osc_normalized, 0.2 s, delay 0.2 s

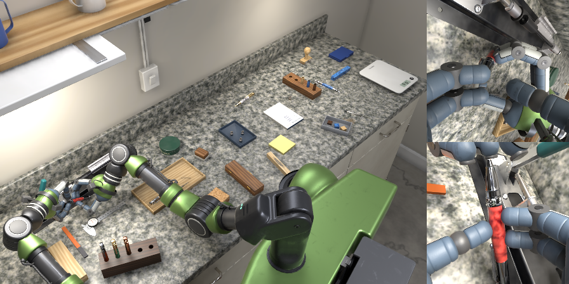R 810 -54 52, 63 65 -42, 75 -37 55, 8, tips 0 -13 129, 12 11 130, -12 12 130. L 794 -26 99, 23 -68 -69, 16 -68 72, 14, tips 0 16 129, 12 -15 131, -12 -15 131. Base. Camera -104 412 1206, 42 -58 -70, -81 -58 -1

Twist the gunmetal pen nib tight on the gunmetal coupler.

[0.000, 0.000, 0.000, 0.000, 0.000, 0.000, 1.00, 0.000, 0.000, 0.000, 0.000, 0.000, 0.000, 0.000, 0.000, 0.000, 0.002, -0.005, -0.013, -0.034, 0.141, 0.144, 0.78, 0.000, 0.000, 0.000, 0.000, 0.000, 0.000, 0.000, 0.000, 0.000, 0.000, 0.000, 0.000]
